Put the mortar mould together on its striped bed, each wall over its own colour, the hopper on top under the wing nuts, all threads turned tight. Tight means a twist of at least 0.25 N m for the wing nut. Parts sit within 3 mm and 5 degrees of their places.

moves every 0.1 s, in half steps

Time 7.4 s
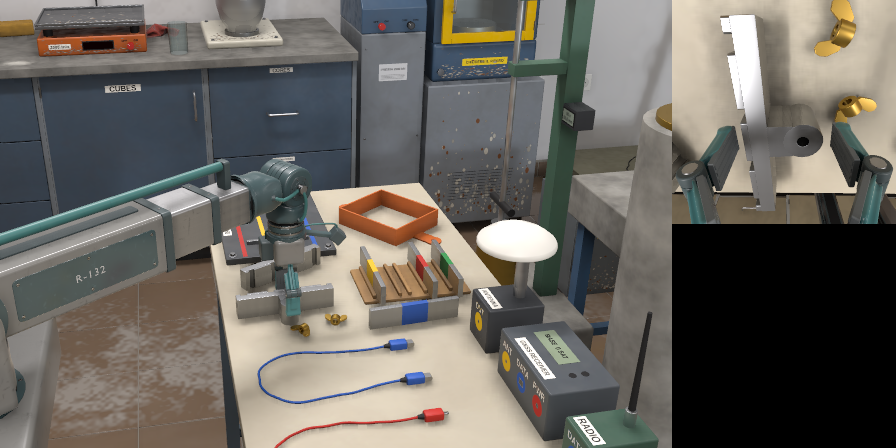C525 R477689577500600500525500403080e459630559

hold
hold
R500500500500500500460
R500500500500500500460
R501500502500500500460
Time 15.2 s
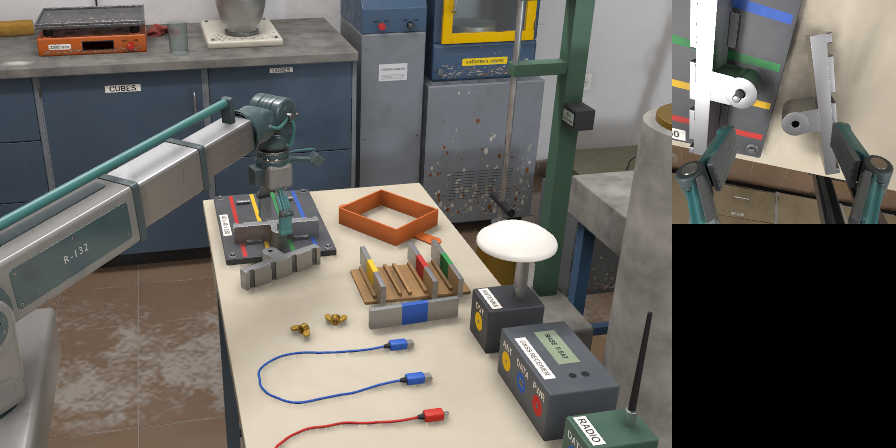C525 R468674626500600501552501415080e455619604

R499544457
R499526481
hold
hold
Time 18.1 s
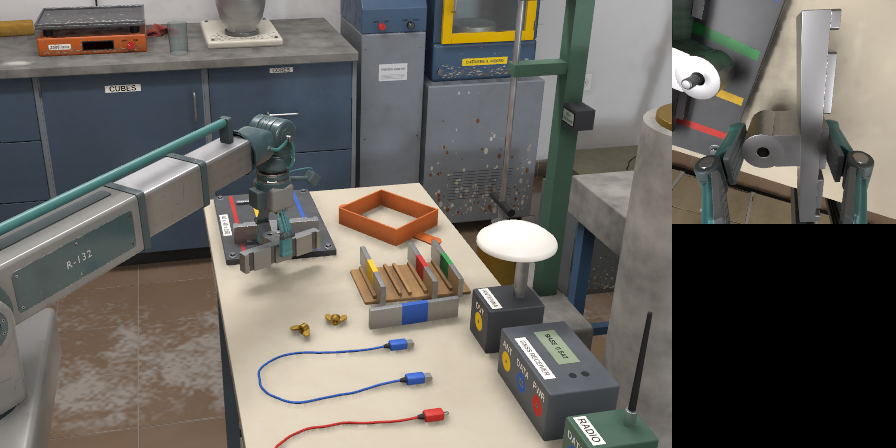C525 R468678621500600501561501421064e455623599

R486382592499516498500
R481422627500520500500
R476460648500524500500
R474484656500524500500
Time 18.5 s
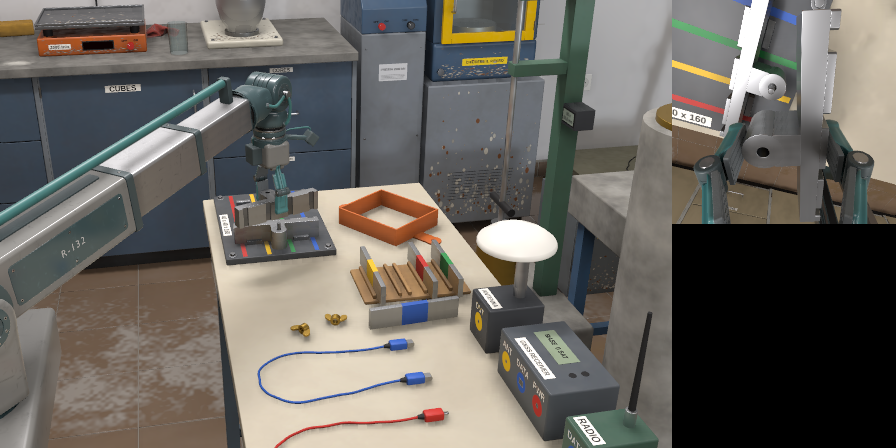C525 R466664638500600500553500415064e454610616

R474494659500526500500
R474496659500526500500
R476494660499526498500
R476494660499526498500
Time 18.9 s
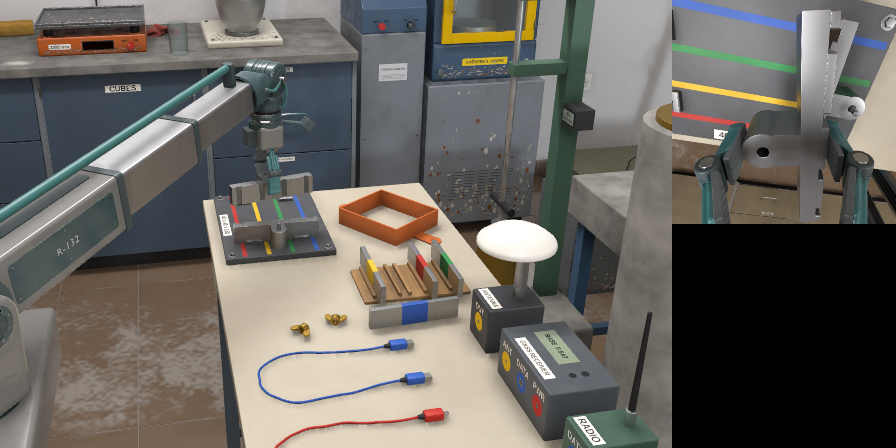C525 R462665664500600500540500408064e452611641

R474494659499526498500
R474494656502526499500
R476496648502524499500
R481508617500520500500
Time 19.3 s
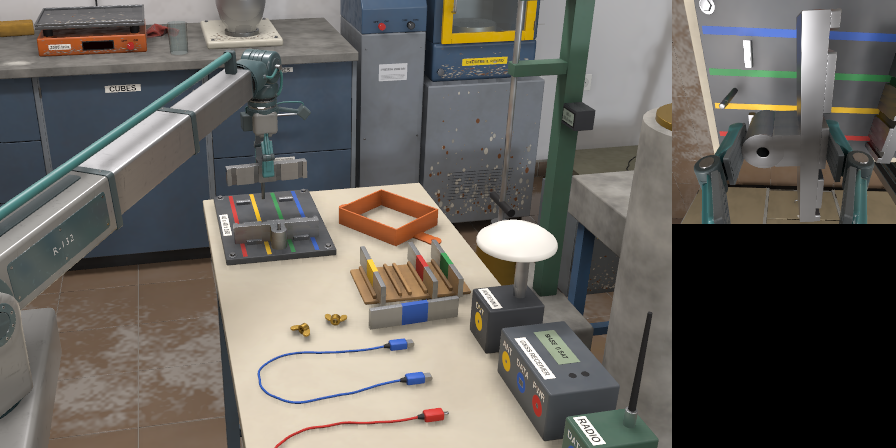C525 R459666689500600501526500404064e450611665

R487518580
R491518540500506500500
hold
hold
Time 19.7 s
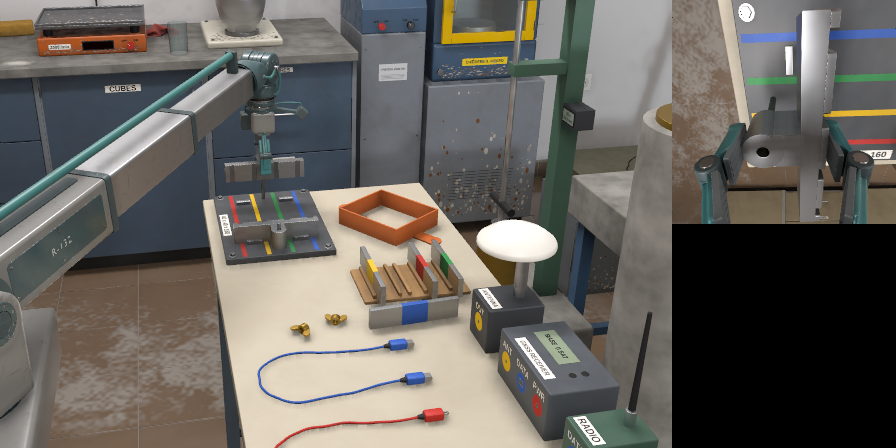C525 R457670700500600501521501402064e449614676

hold
hold
R501490497497500499500
R501496497494500499500
R500510500492500498500
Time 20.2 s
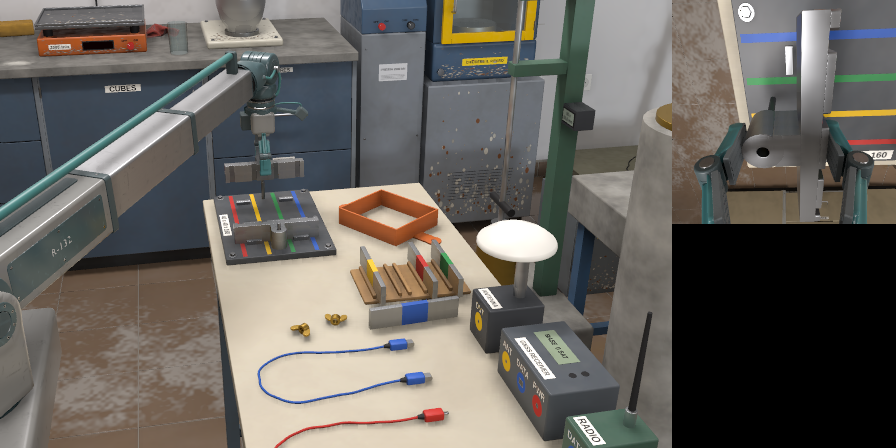C525 R457670700500600500521500402064e449615676

R498524501492500498500
R498532501
R497524499
R500514500
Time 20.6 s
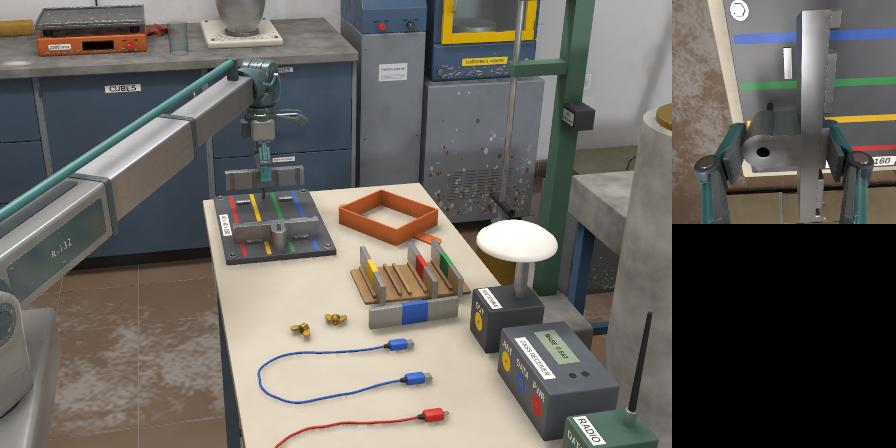C525 R457676700501600497521497402064e448620678

hold
hold
hold
R500512500503500501500
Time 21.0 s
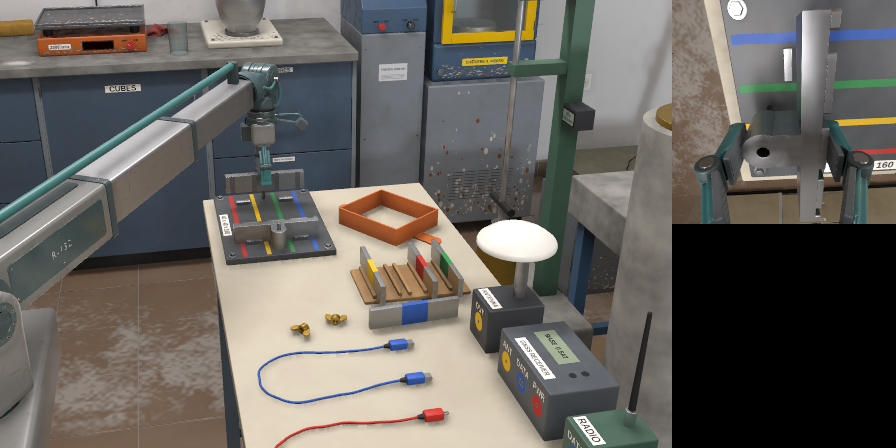C525 R457677700501600497521497402064e448621678

R499532498506500501500
R499548498
R499556498504500499512
R500538500
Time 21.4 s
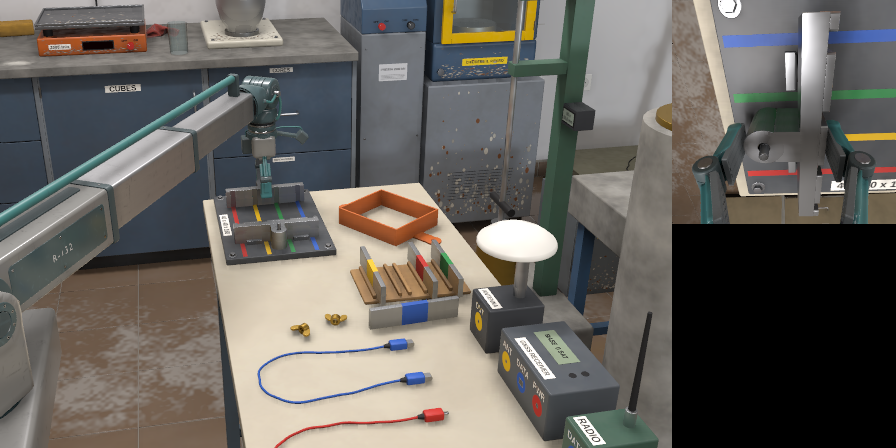C525 R457685700500600500521500402069e448627676

hold
hold
hold
hold
hold
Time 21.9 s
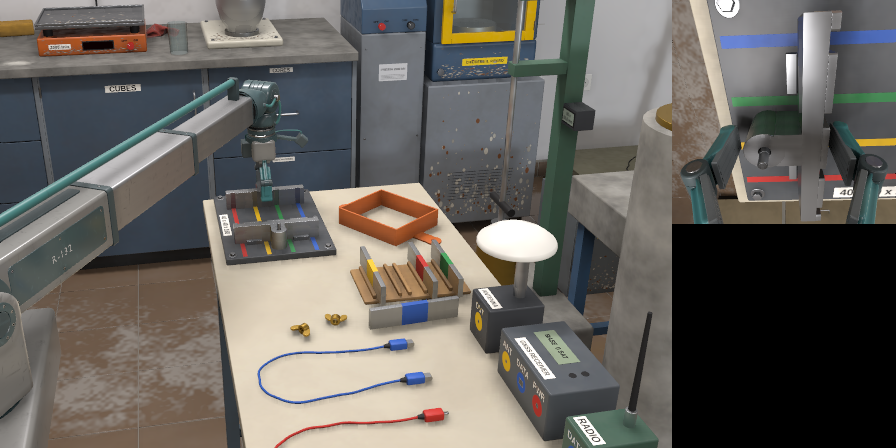C525 R457686700501600500521500402076e448629676

hold
R499468498
R501434494
R515396475
R531382450500500500460
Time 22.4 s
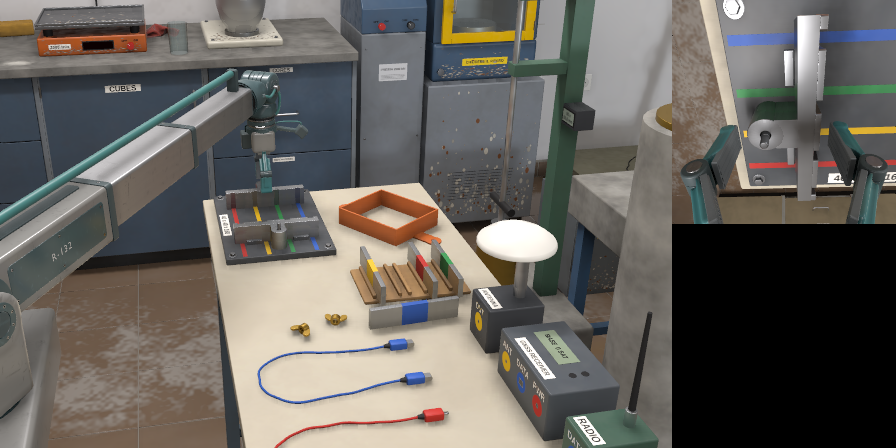C525 R457678699501600500521500402076e449622675

R555406414498500501460
R572442382498500501460
R583480363500498500500
R589500354500498500464
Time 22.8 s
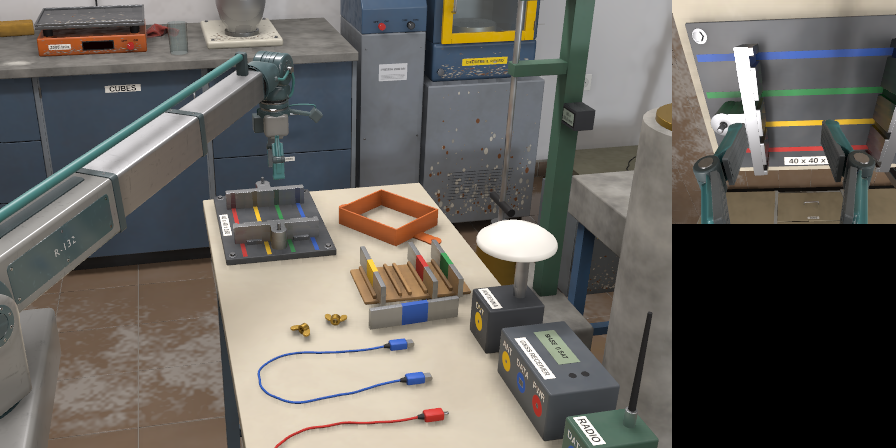C525 R467666683500600500521500402059e457612660

R590510353
R590512353500498500500
R590512353
R590512353500498500500
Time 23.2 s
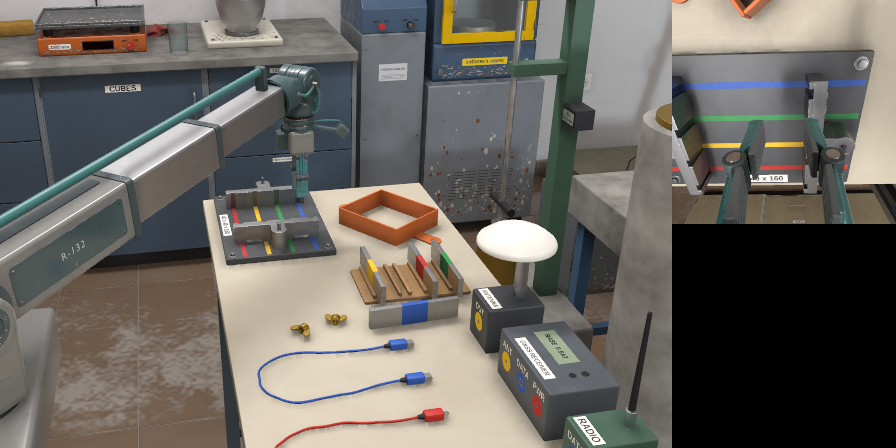C525 R481668659500600501522501402034e469613637

R590512353
R590512353498498501500
R590512353
R589510351
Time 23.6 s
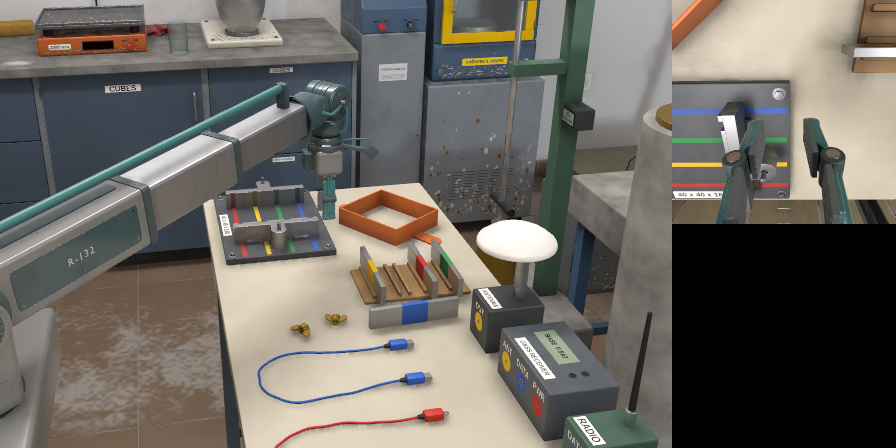C525 R496670635500600501523501403034e481615615

R589512351499498498500
R589510351
R590512353
R590510353500498500500
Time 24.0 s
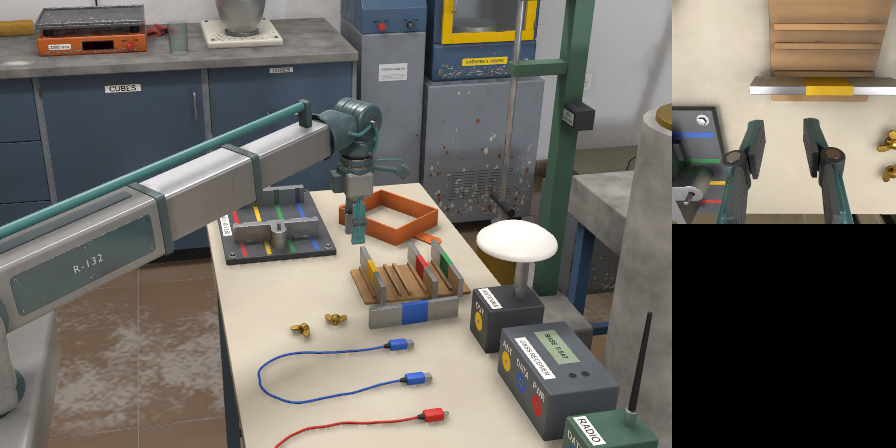C525 R510672611500600500524500403034e492617593

R592512352
R592510352500498500500
R590512353499498498500
R584514362
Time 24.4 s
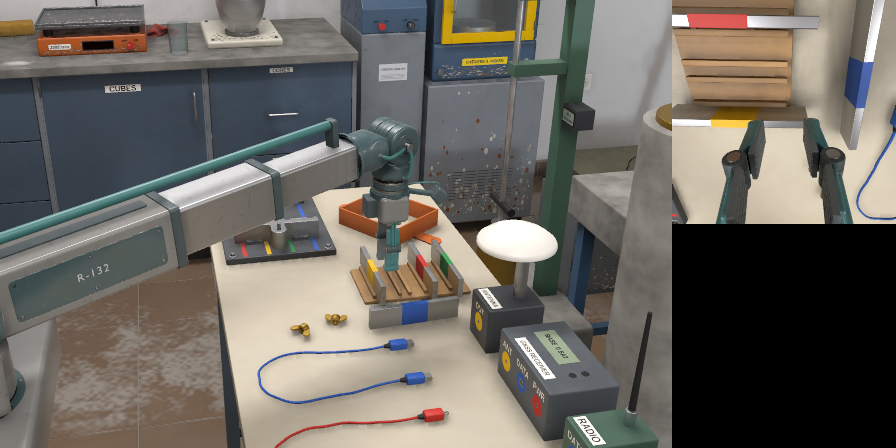C525 R524674588500600501525501403034e505618572

R566524389499498498500
R548532421
R527528457
R512518482
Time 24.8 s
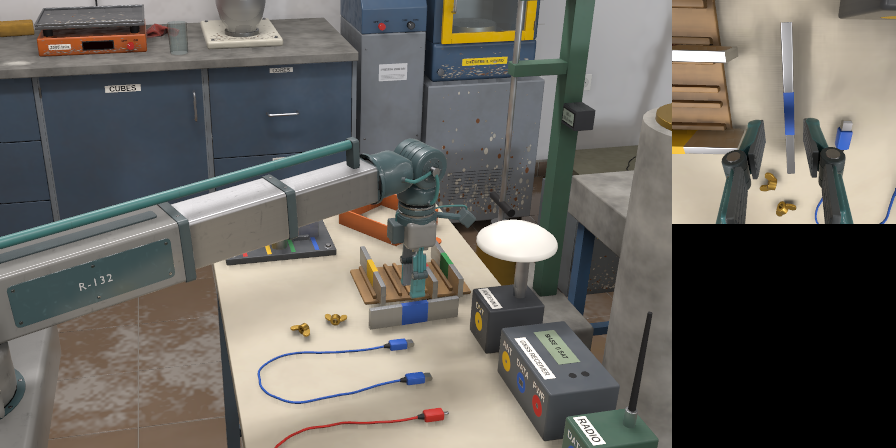C525 R533678572500600501526501403034e512622558

hold
hold
hold
R500520500
R501540502
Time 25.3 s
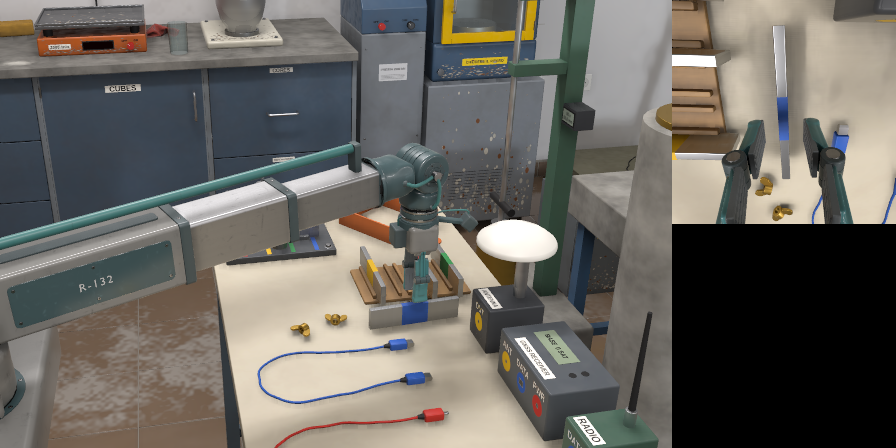C525 R533679572500600500526500403034e512623558

R501556502
R501556502
R500540500
hold
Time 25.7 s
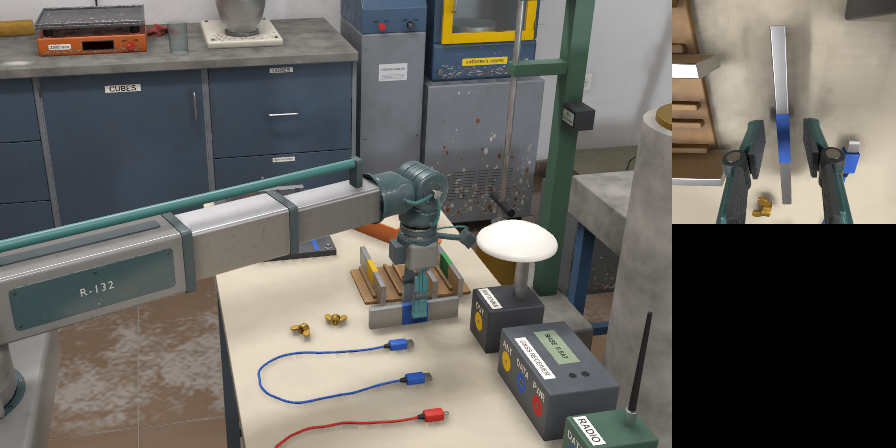C525 R534687572500600500526500403034e512630558

hold
R499502498500500500466
hold
hold
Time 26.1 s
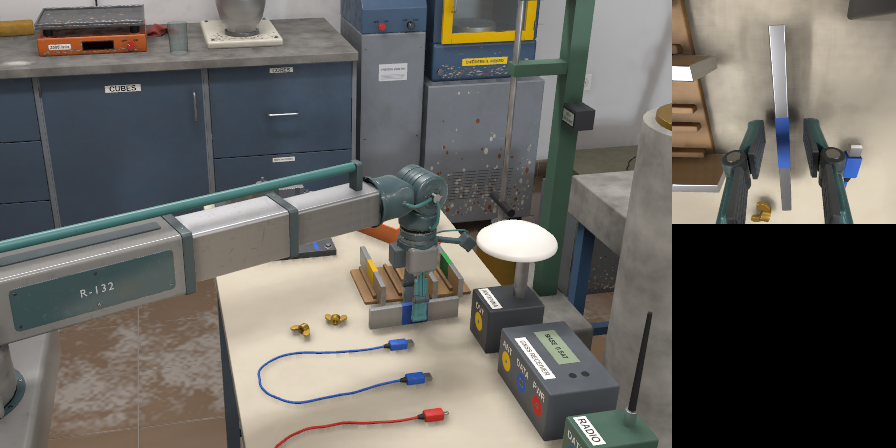C525 R533688572500600500526500403034e512631558

R500500500
hold
hold
hold
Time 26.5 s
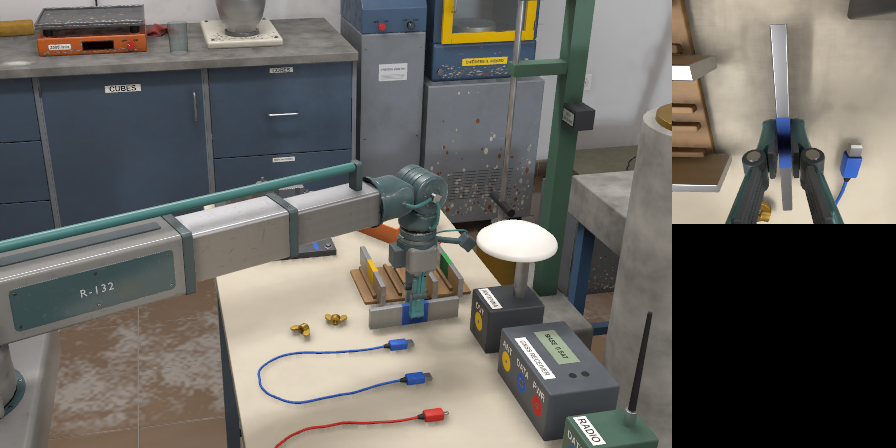C525 R533688572500600500526500403010e512631558

hold
hold
hold
R500470500
R498436504500498500500
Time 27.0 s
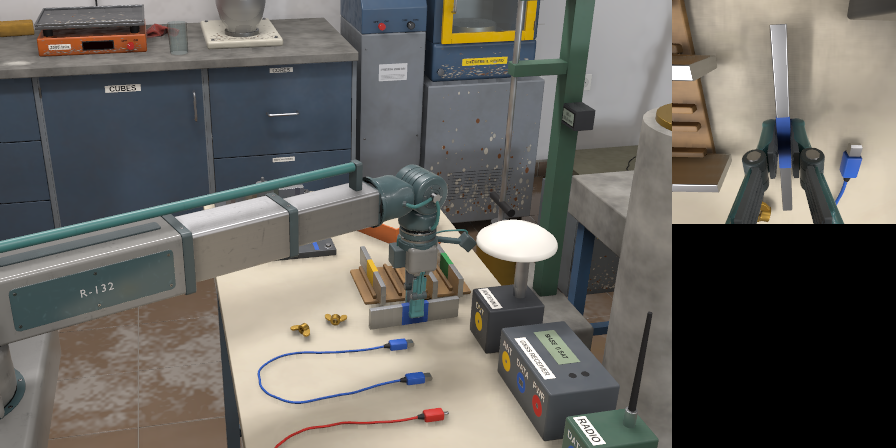C525 R533688572500600500526500403010e512631558

R487398524500490500500
R474378550500480500500
R455398587500464500500
R440432617500452500500
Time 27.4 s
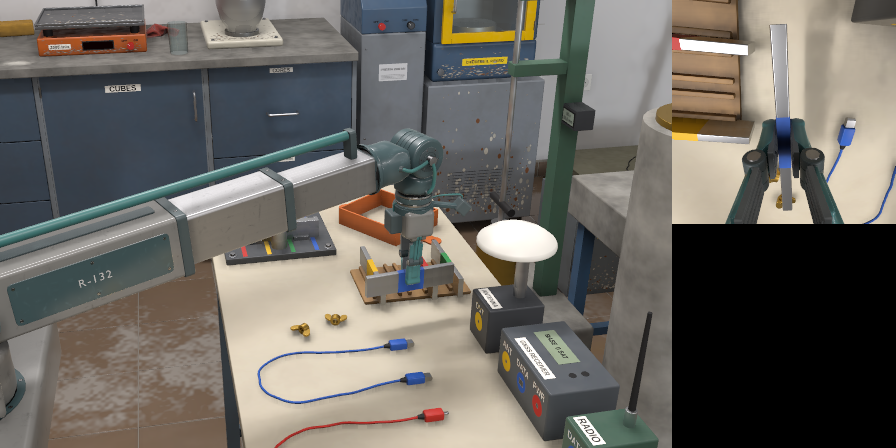C525 R530672578500600500534500406010e510617564

R429466636500442500500
R423486645500438500500
R422494648500438500500
R422496648500438500500
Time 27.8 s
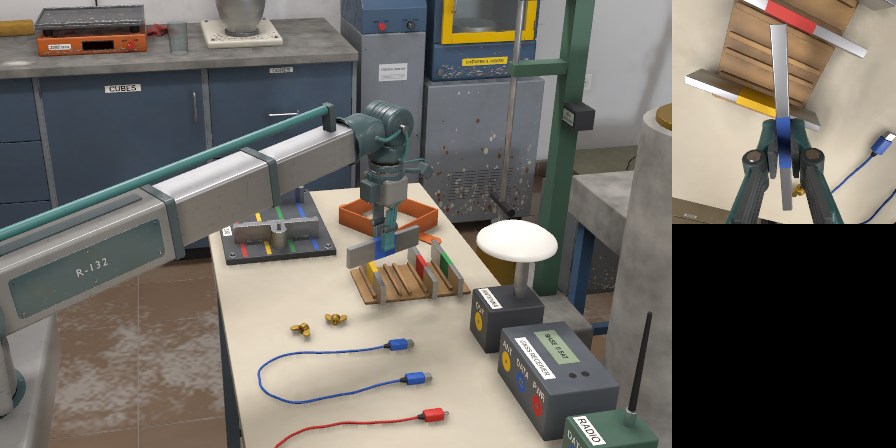C525 R519668600500600500563500422010e500613584

R422498648501438502500
R422498648501438502500
R421496647501438502500
R421496647502438499500
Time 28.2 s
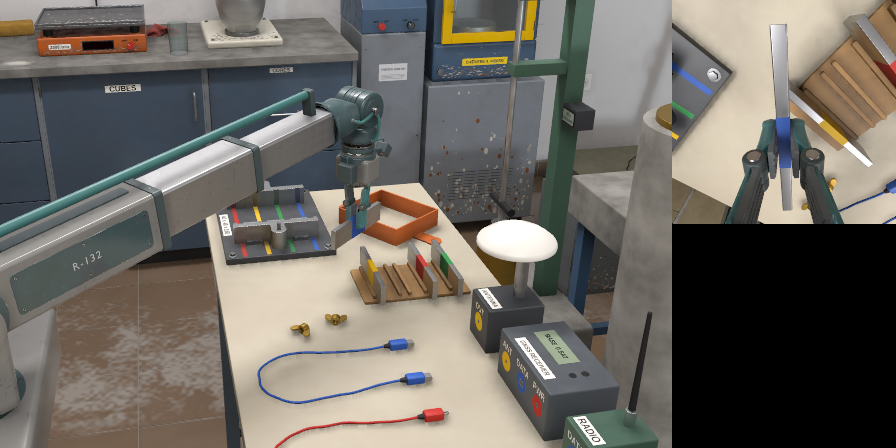C525 R507668624500600500586500448010e491613606

R421496647502438499500
R422498648502438499500
R422498648500438500500
R422498648500438500500
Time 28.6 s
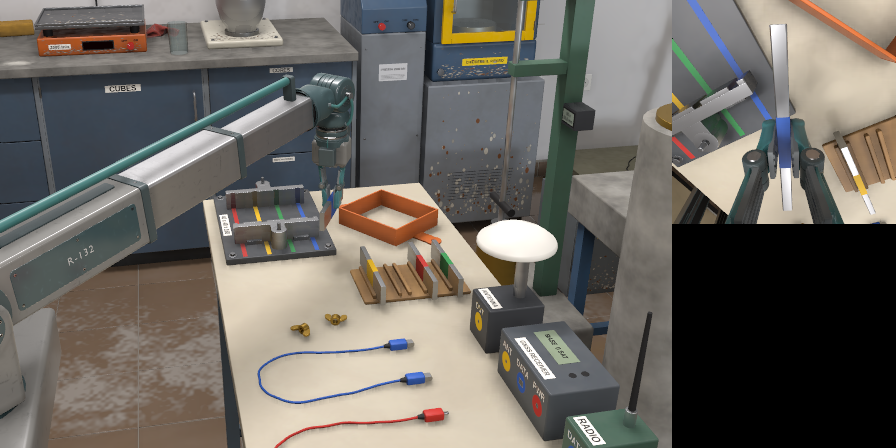C525 R495668648500600500598500481010e481613627

R423496645501438502500
R426498639501442502500
R441510609501454502500
R459522574500468500500
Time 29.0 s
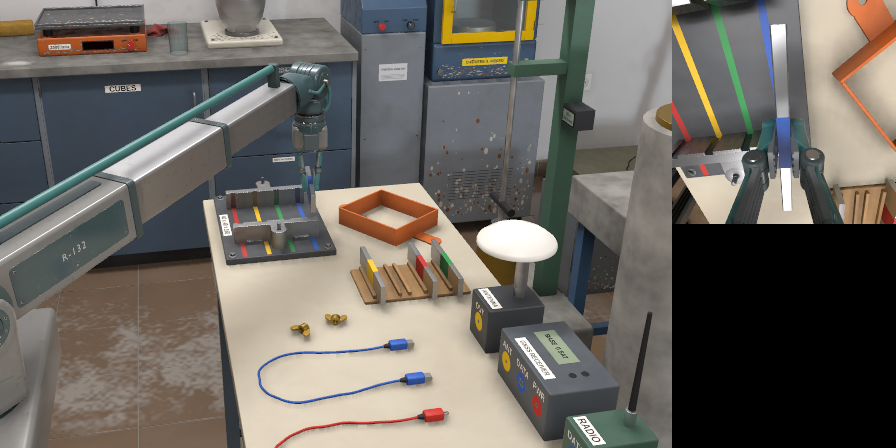C525 R484669671500600500599500513010e472614649

R478522539502482499500
hold
hold
hold
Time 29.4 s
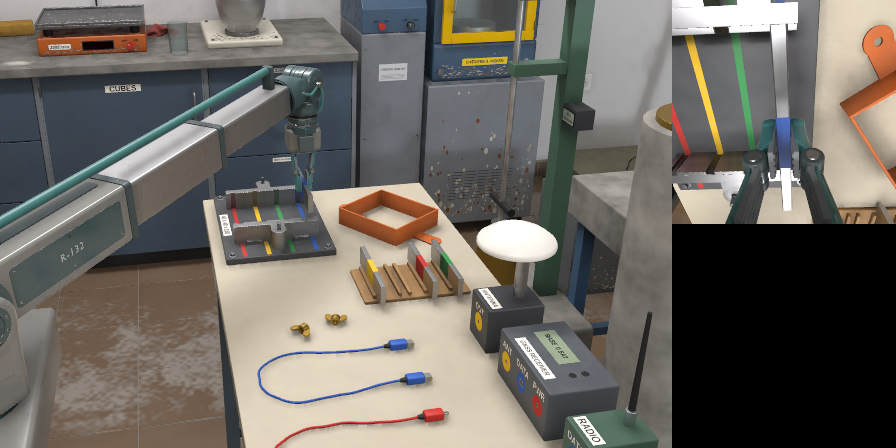C525 R481672676500600501598500521010e469617653

hold
R500498500492500498500
R498500501488500496500
R499506503488500496500
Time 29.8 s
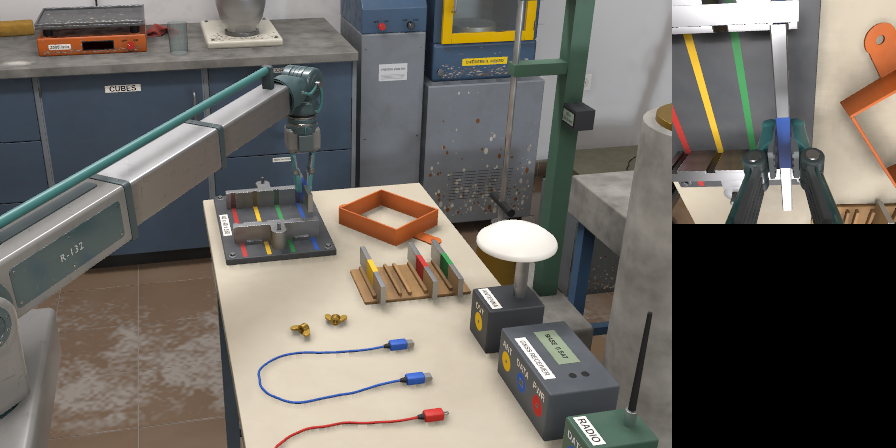C525 R481672676501600497598500521010e469617655

R499510503
R501514502
R498514501
R500516500503500501500
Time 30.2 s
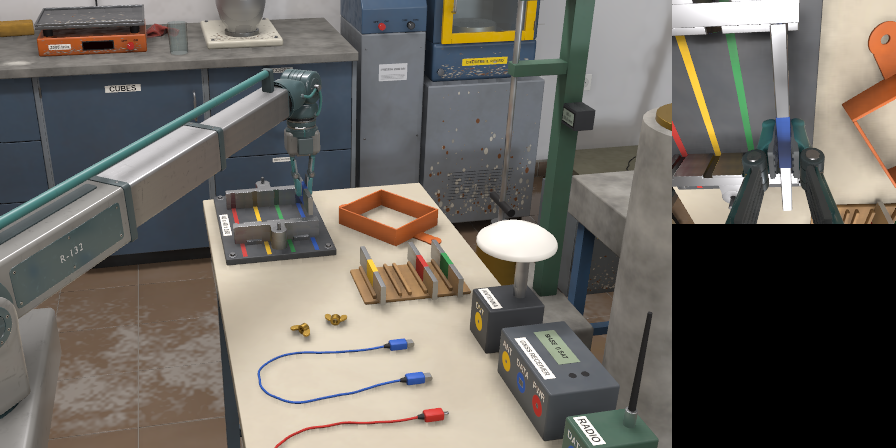C525 R481675676502600495598500521010e469619657

R499514498508500502500
R501510497
hold
R500498500503500501500
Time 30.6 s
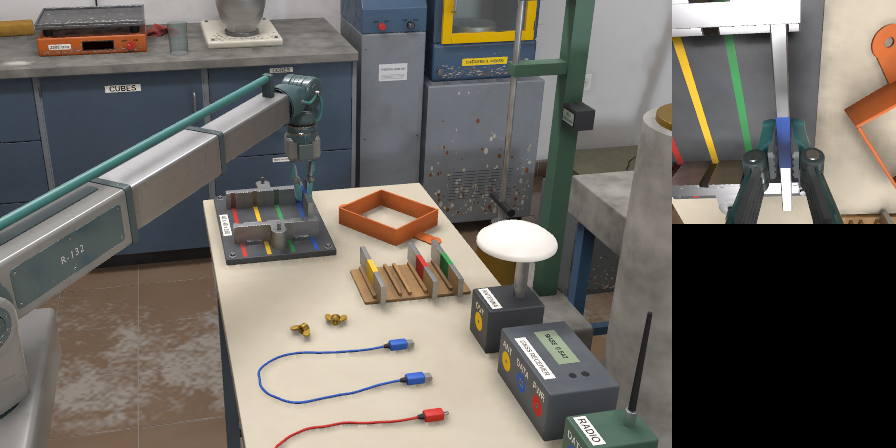C525 R481677676501600498598499521010e469621655

R500496500
hold
hold
R501512497503500501500
R501528497
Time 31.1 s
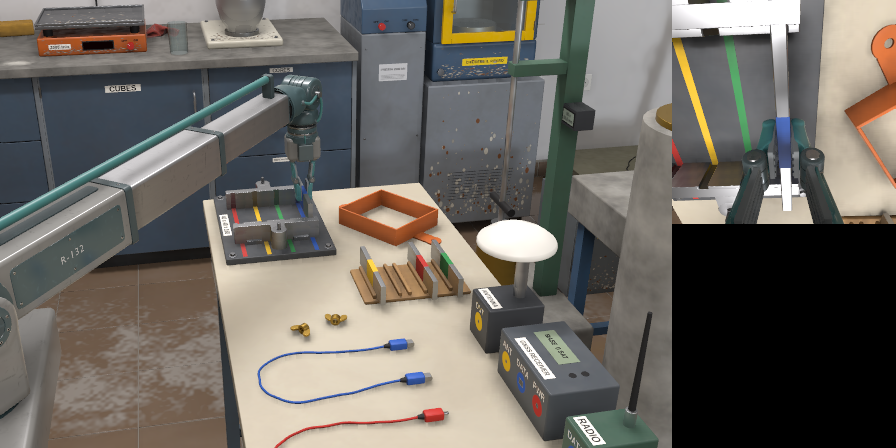C525 R481678676501600499598499521010e469621655

R501542497504500502500
R501544497503500501514
R499532498
hold
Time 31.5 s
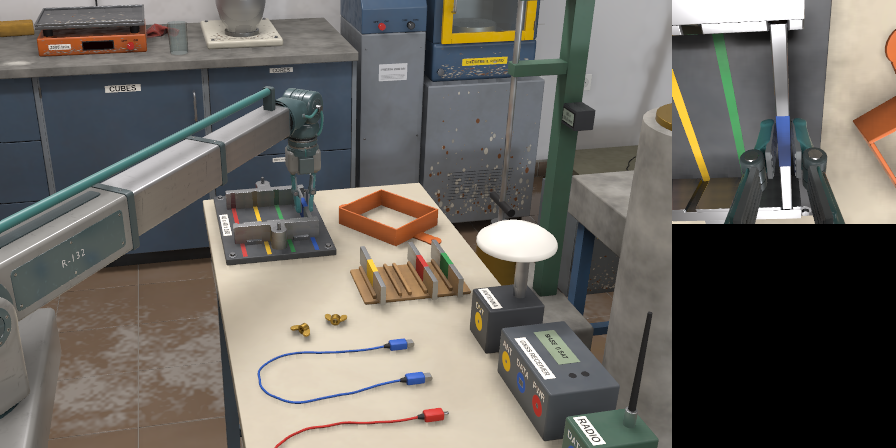C525 R481684676500600501598499521017e469628653

hold
hold
hold
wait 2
R502470499
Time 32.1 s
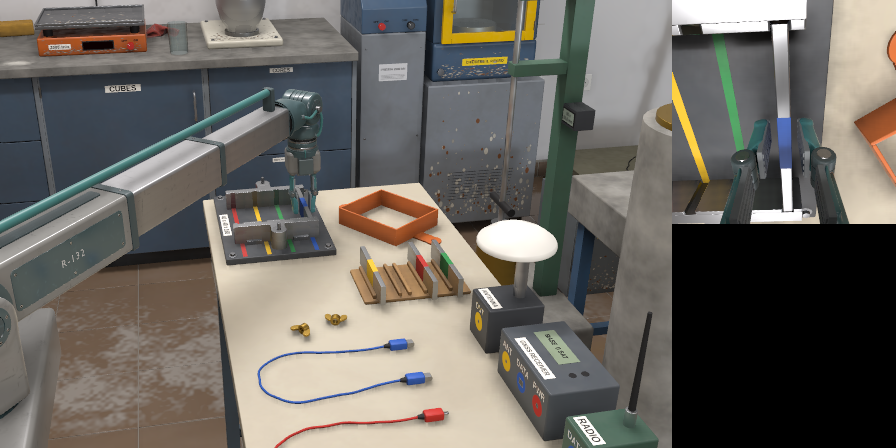C525 R481685676500600501598499521024e469628653

R510440493500500500510
R539428466
R572438436
R603464410
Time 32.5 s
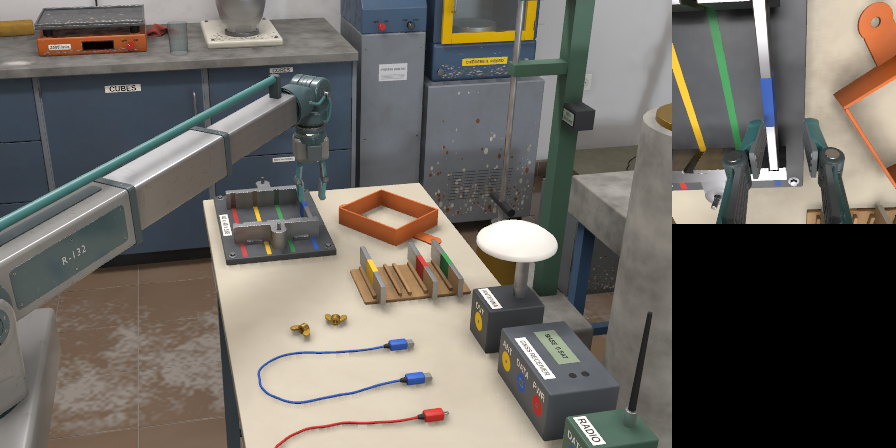C525 R487675670501600501598499521034e473620649

R618480397
R624494390
R625498389
R627500388
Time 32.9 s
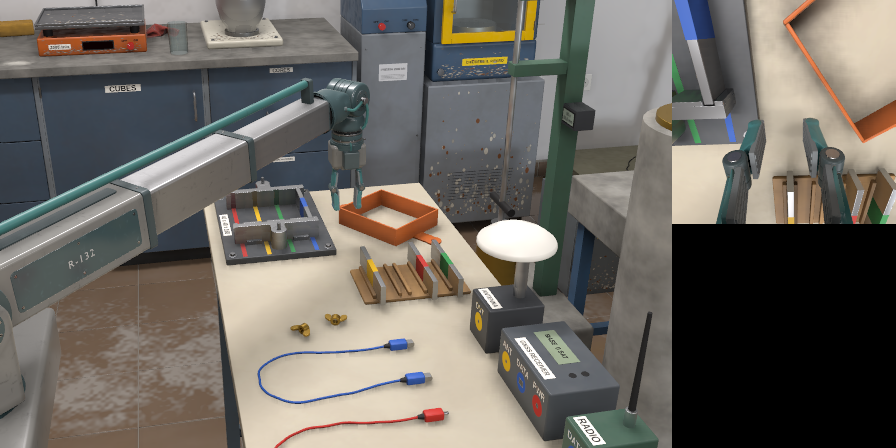C525 R507673652500600501598500521034e490618634

R627500388
R627500388
R627500388
R627500388498502501500
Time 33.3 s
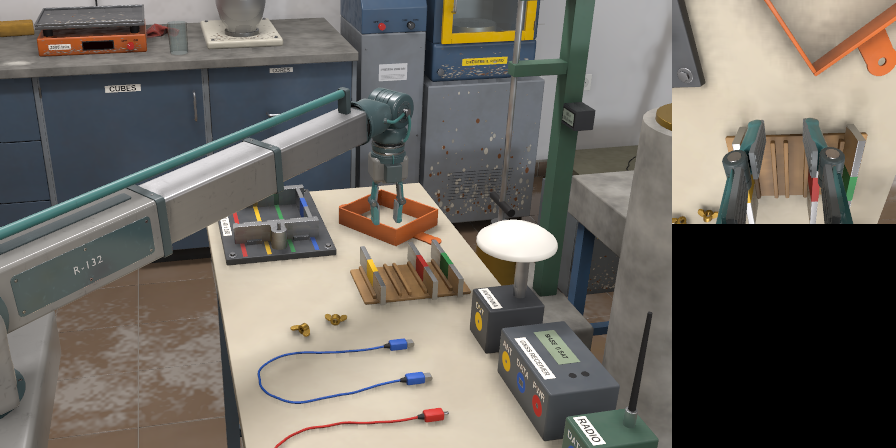C525 R527673634500600501598500521034e508618618

R627500388
R626500391
R620504395
R596514417
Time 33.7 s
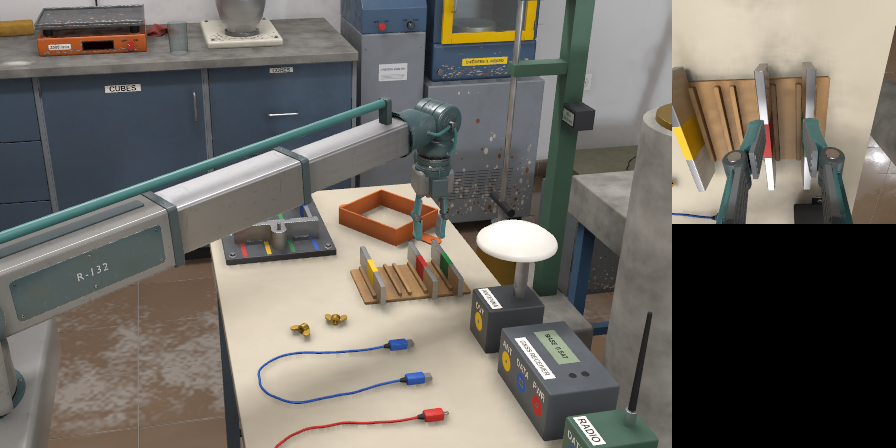C525 R547673617499600500598501520034e526618602

R567526442
R534526469
hold
hold
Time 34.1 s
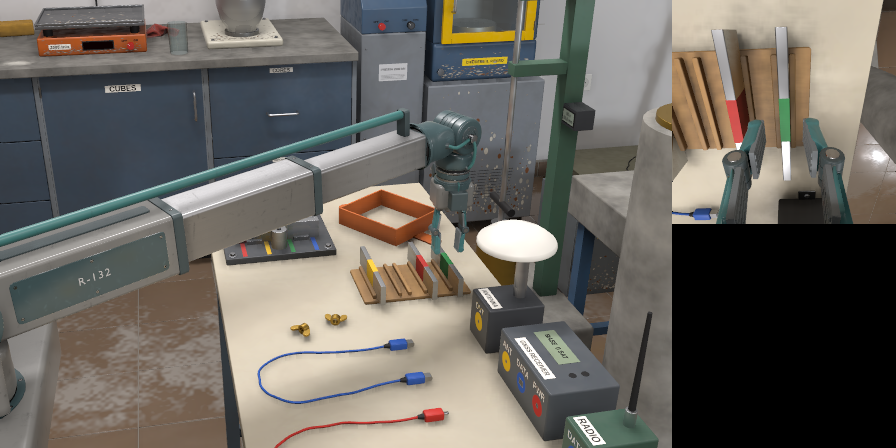C525 R553677611499600500598501520034e533621596

hold
hold
R501520502
R501540502
R501554502
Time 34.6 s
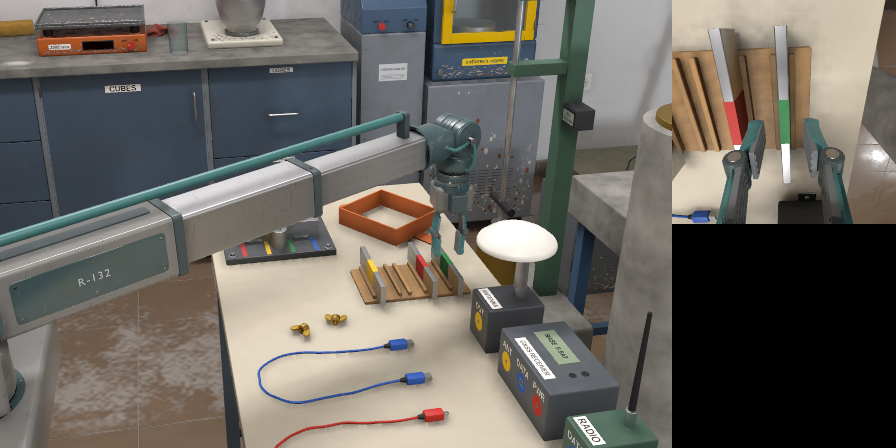C525 R553679611500600500598500520034e533623596

R501554502
R500538500
hold
R500508500
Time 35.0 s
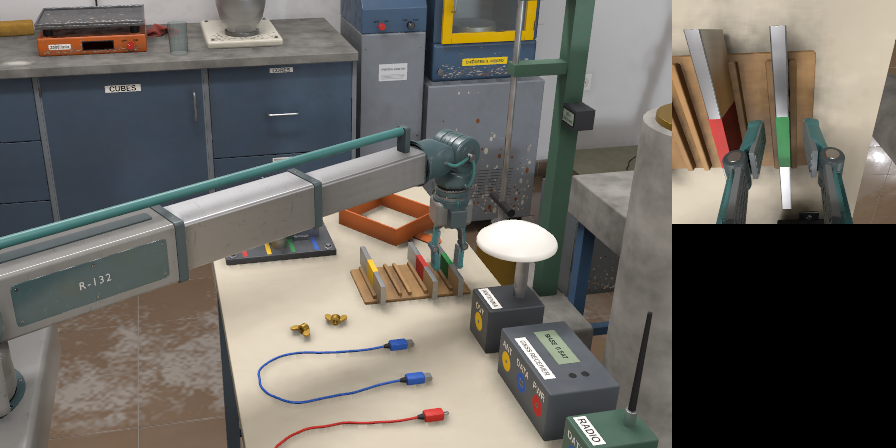C525 R553686611500600500598500520034e534629596

R500502500500500500466
hold
hold
hold
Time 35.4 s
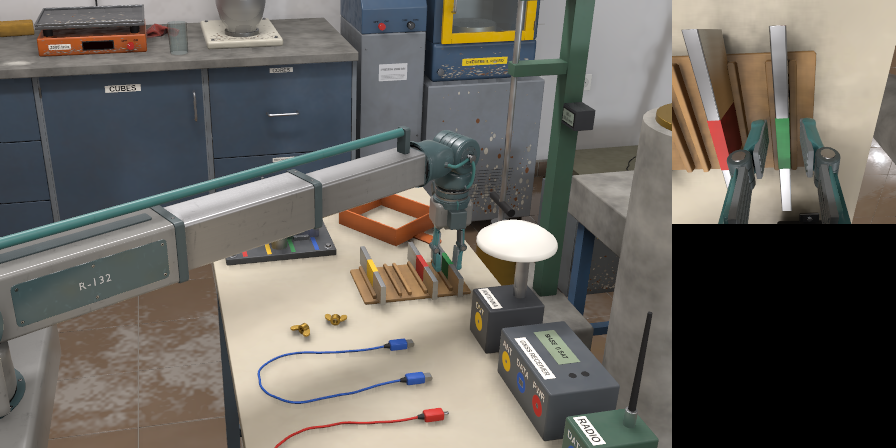C525 R553686611500600500598500520023e534630596

hold
hold
hold
hold
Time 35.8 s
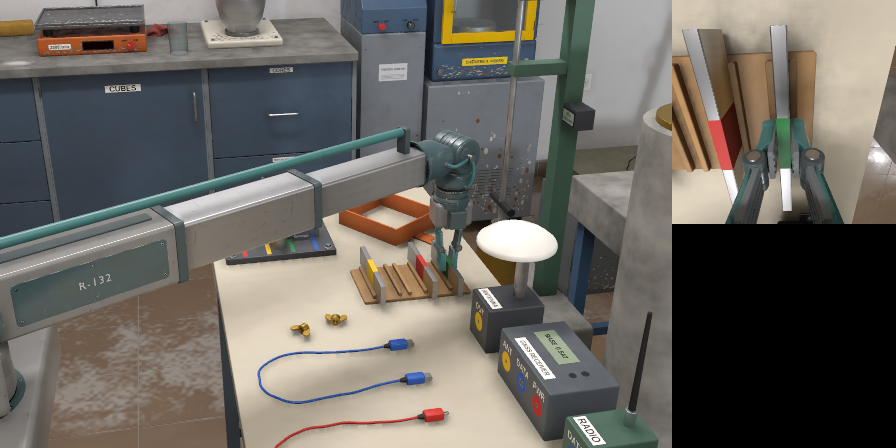C525 R553686611500600500598500520010e534630596

hold
hold
R498470501
R493440505
R469410522
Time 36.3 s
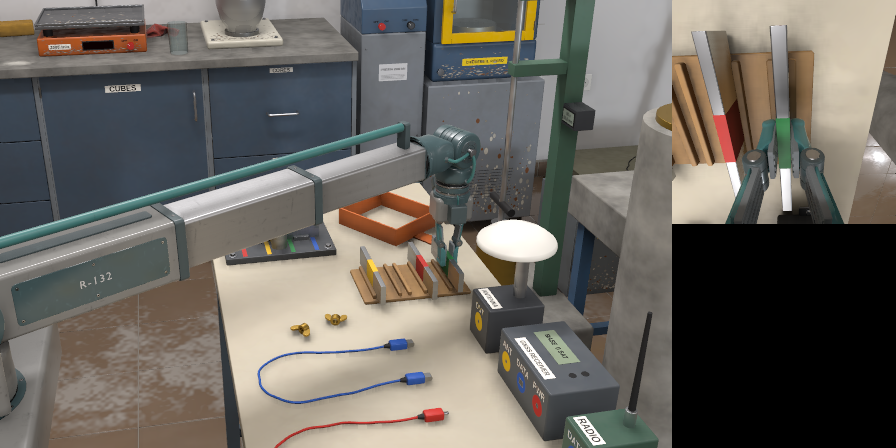C525 R553682612500600500598500520010e533627596

R437400543
R406424568
R383452583
R371478591
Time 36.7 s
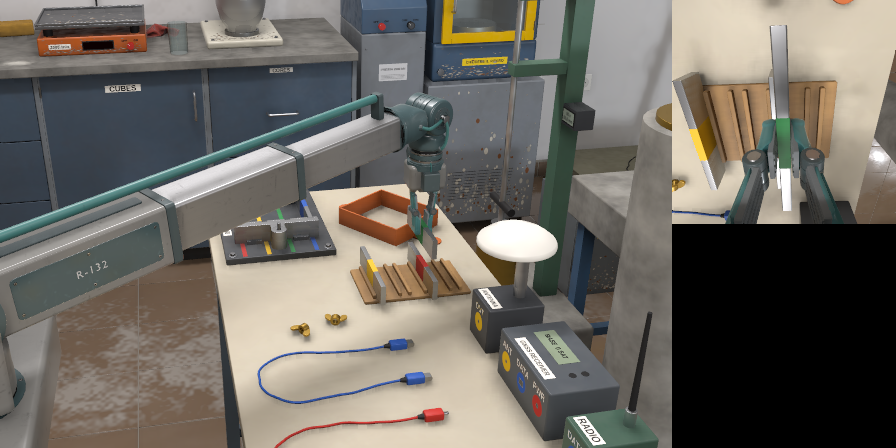C525 R538671622500600500598500520010e522616604

R368488594
R366490595
R366492595
R365492596
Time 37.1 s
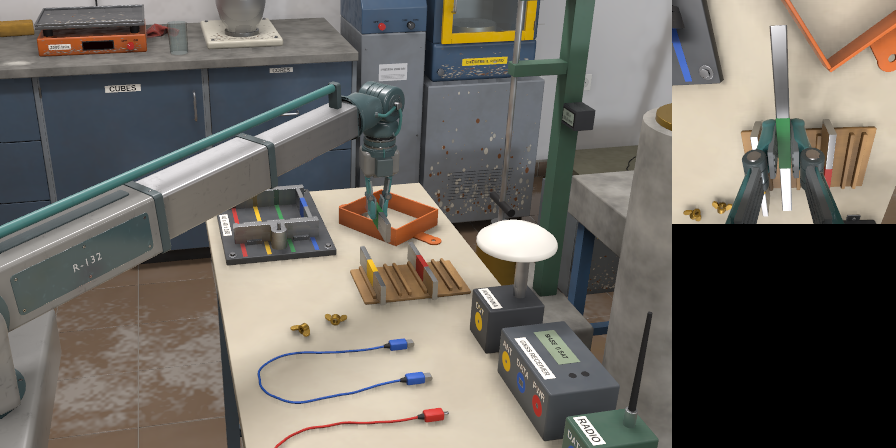C525 R517670638500600500598500520010e503615617

R365492596
R365492596
R366492595
R366492595500498500500
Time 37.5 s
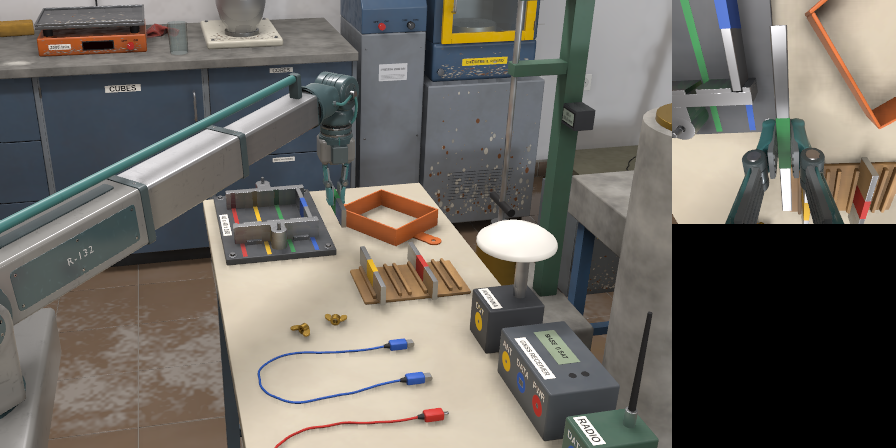C525 R496669653500600500598500520010e484614631

R366492595
R368492594
R374494589
R401508571
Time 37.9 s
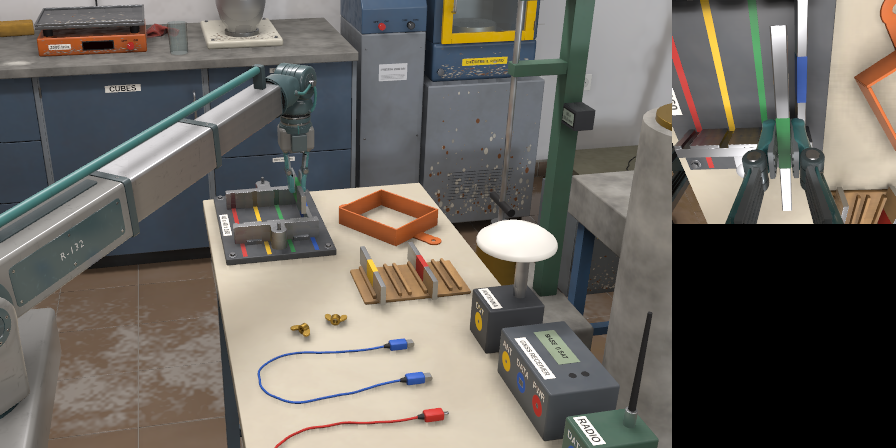C525 R475669669500600500598500521010e466614645

R429520549
R464522525
hold
hold
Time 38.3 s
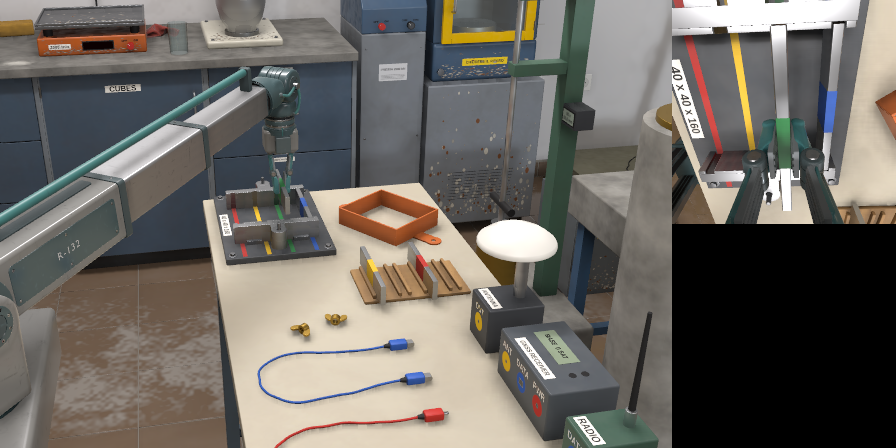C525 R469672673500600500598500521010e458617651

hold
hold
R498498501494500499500
R498500501489500498500
R498506501488500496500
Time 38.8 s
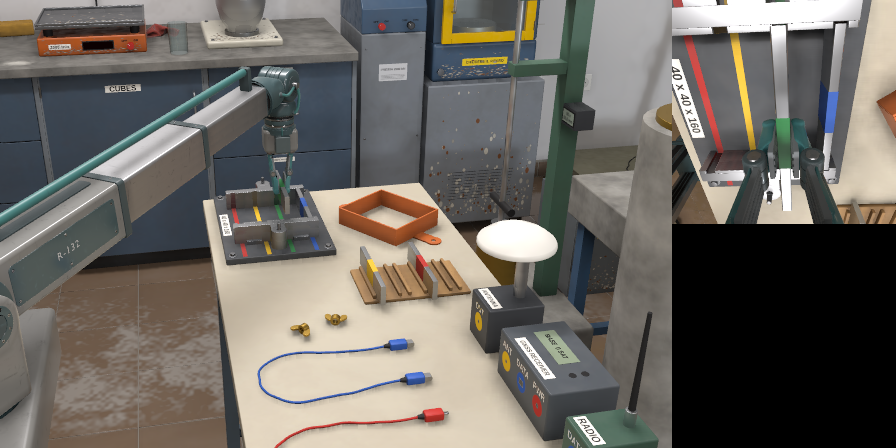C525 R469672673500600497598500521010e458617652

R498510501
R498512501
R498514501500500500500
R498516501504500502500
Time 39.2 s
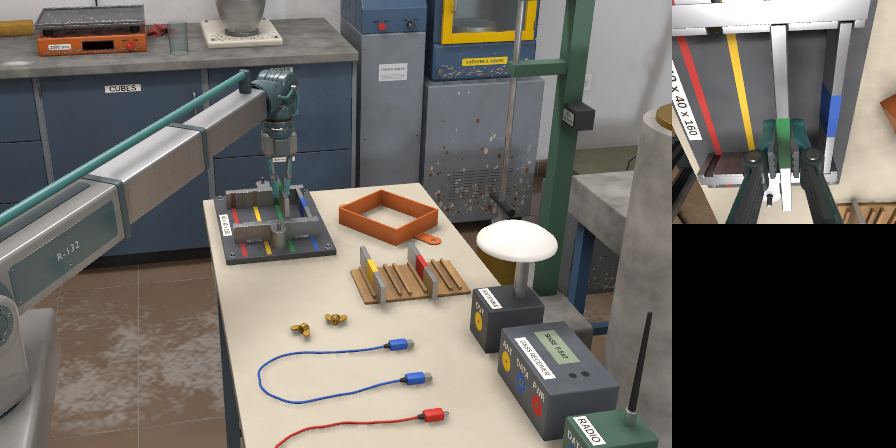C525 R469675674501600494598500521010e458619654

R500516500509500503500
R501510497
hold
hold
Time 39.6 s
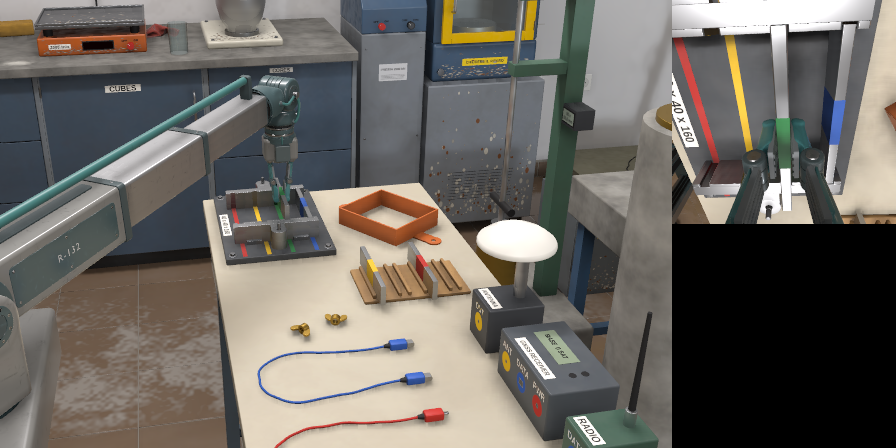C525 R469677674500600498598500521010e458621652

hold
R500514500503500501500
R501528497
R501542497503500501500
